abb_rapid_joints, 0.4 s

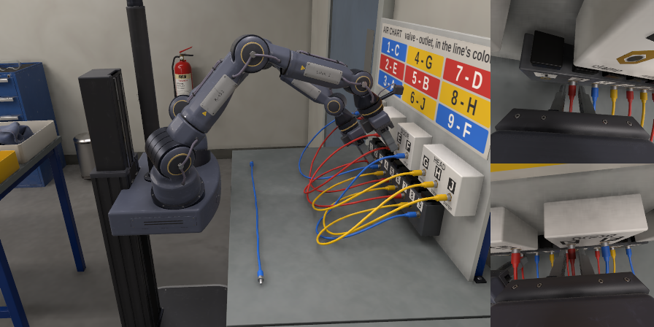R joints -31 51 -33 64 1 42 8, 700 -119 203, 52 0 -86, 0 -100 0, 24. L joints -8 57 2 70 -23 25 26, 701 63 84, 51 -24 -82, -2 -96 27, 24. Torso joints 529. Base. Camera 261 -1207 639, 1 92 -40, 100 -2 -3
T_ROB_R: MoveAbsJ [-30.7,50.6,-33.0,64.5,0.6,41.7,8.5], vmax, fine, tool0;
T_ROB_R: g_MoveTo 23.6;
T_ROB_L: MoveAbsJ [-8.4,56.6,2.3,70.4,-23.5,24.6,26.0], vmax, fine, tool0;
T_ROB_L: g_MoveTo 23.6;
Set_torso [529.2];
Set_base [0.0,0.0,0.0];

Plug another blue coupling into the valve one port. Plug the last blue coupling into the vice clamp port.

T_ROB_R: MoveAbsJ [-35.3,44.4,-35.2,68.7,-1.4,44.6,10.1], vmax, fine, tool0;
T_ROB_L: MoveAbsJ [-9.2,47.7,2.2,77.9,-23.0,26.2,26.3], vmax, fine, tool0;
